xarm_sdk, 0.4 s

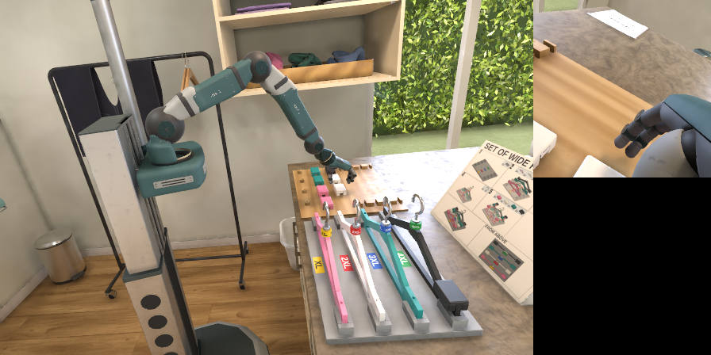R 694 111 66, 7 29 -95, 97 -25 0, 56, tips 15 11 125, 21 82 126, 4 82 125. Base. Camera 169 -946 603, 18 90 -39, 97 -24 -10
arm.set_servo_cartesian([693.8, 111.2, 66.5, -179.8, -17.3, 75.7])
arm.set_gripper_position(497)
arm.move_thumb(15.1, 11.1, 124.5)
arm.move_index(21.0, 82.1, 125.6)
arm.move_middle(4.1, 82.3, 124.9)
base.move(0.0, 0.0, 0.0)

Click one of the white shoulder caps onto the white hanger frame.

arm.set_servo_cartesian([693.2, 111.5, 33.1, -179.8, -17.2, 75.7])
arm.set_gripper_position(498)
arm.move_thumb(15.2, 11.2, 124.5)
arm.move_index(21.0, 82.0, 125.6)
arm.move_middle(4.1, 82.2, 124.8)
base.move(-0.2, 0.0, 0.0)
